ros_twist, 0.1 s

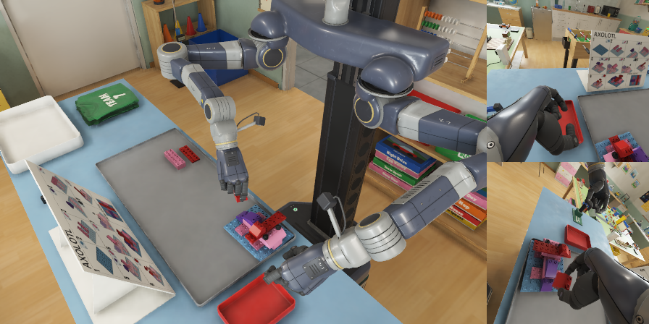R 416 46 897, 0 -1 -100, 40 92 -1, 15, tips 15 25 124, 16 66 125, 7 45 63, -10 42 56, -22 42 51. L 513 304 950, -4 -68 -73, -99 -5 10, 15, tips 17 -26 107, 17 -67 108, 6 -44 74, -10 -40 66, -22 -39 59. Base. Camera 831 625 1649, -45 -60 -67, -78 63 -4

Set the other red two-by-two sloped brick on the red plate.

right_twist: {linear: {x: -0.062, y: 0.176, z: 0.005}, angular: {x: 0.03, y: 0.06, z: 0.70}}
right_gripper: {position: 0.000}
right_thumb: {thumb_x: 0.000, thumb_y: 0.000, thumb_z: 0.000}
right_index: {index_x: 0.000, index_y: 0.000, index_z: 0.000}
right_middle: {middle_x: 0.000, middle_y: 0.000, middle_z: 0.000}
right_ring: {ring_x: 0.000, ring_y: 0.000, ring_z: 0.000}
right_little: {little_x: 0.000, little_y: 0.000, little_z: 0.000}
left_twist: {linear: {x: 0.000, y: 0.000, z: 0.000}, angular: {x: 0.00, y: 0.00, z: 0.00}}
left_gripper: {position: 0.015}
left_thumb: {thumb_x: 0.000, thumb_y: 0.000, thumb_z: 0.000}
left_index: {index_x: 0.000, index_y: 0.000, index_z: 0.000}
left_middle: {middle_x: 0.000, middle_y: 0.000, middle_z: 0.000}
left_ring: {ring_x: 0.000, ring_y: 0.000, ring_z: 0.000}
left_little: {little_x: 0.000, little_y: 0.000, little_z: 0.000}
cmd_vel: {linear: {x: 0.000, y: 0.000}, angular: {z: 0.00}}
